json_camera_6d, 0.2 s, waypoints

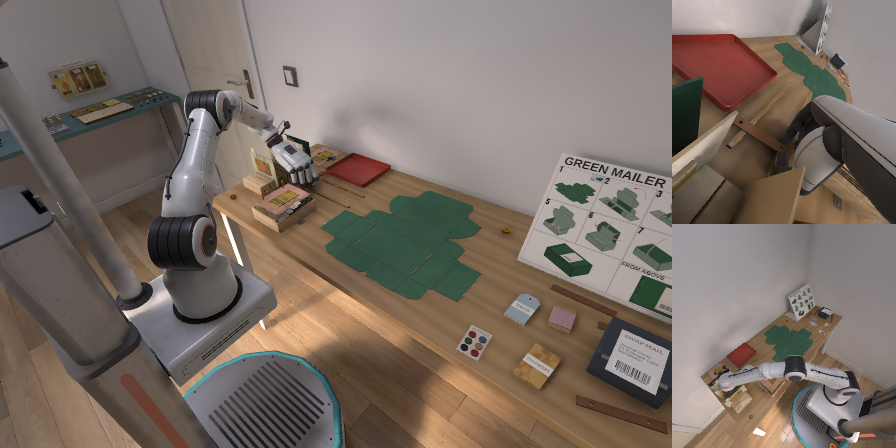R -122 -144 1442, 13 80 59, 80 26 -54, 4, tips 24 47 154, 26 83 157, 9 61 105, -14 57 94, -30 56 85. Base. Camera 749, -10 -79 -60
{"arm": {"position": [-0.122, -0.144, 1.442], "rotation": [0.583, -0.543, 0.604, 0.802, 0.263, -0.537], "gripper": 0.004, "thumb": [0.024, 0.047, 0.154], "index": [0.026, 0.083, 0.157], "middle": [0.009, 0.061, 0.105], "ring": [-0.014, 0.057, 0.094], "little": [-0.030, 0.056, 0.085]}, "base": [0.000, 0.000, 0.000]}

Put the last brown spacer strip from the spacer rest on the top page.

{"arm": {"position": [-0.121, -0.143, 1.442], "rotation": [0.583, -0.542, 0.605, 0.801, 0.262, -0.538], "gripper": 0.000, "thumb": [0.024, 0.049, 0.154], "index": [0.026, 0.079, 0.157], "middle": [0.008, 0.062, 0.106], "ring": [-0.015, 0.057, 0.094], "little": [-0.030, 0.056, 0.084]}, "base": [0.000, 0.000, 0.000]}
